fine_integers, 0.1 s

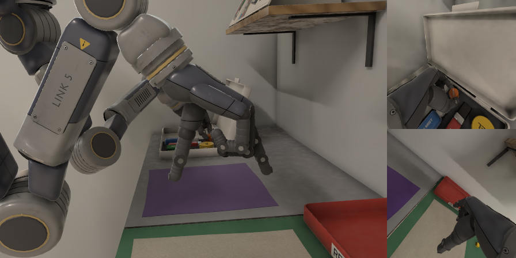R 449 -159 133, 0 0 -100, 100 0 0, 72, tips 15 -12 123, 16 105 124, 6 43 75, -10 40 68, -21 38 63. L 490 433 34, 38 -22 -90, -50 -87 1, 12, tips 15 -27 124, 15 -63 125, 7 -45 62, -10 -42 56, -22 -42 51. Base. Camera 396 -544 274, 5 97 -22, 100 -6 -5
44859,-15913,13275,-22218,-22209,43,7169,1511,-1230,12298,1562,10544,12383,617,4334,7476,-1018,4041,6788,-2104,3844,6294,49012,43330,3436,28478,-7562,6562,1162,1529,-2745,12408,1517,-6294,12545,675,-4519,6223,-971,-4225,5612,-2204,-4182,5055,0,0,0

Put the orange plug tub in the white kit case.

44864,-15583,13127,-22221,-22215,24,5686,1511,-30,12398,1462,9444,12483,620,4330,7459,-1050,4107,6674,-2158,3865,5948,49036,43301,3457,28476,-7561,6561,0,1529,-2645,12408,1517,-6194,12545,670,-4476,6247,-983,-4205,5641,-2159,-4145,5091,0,-2,-1
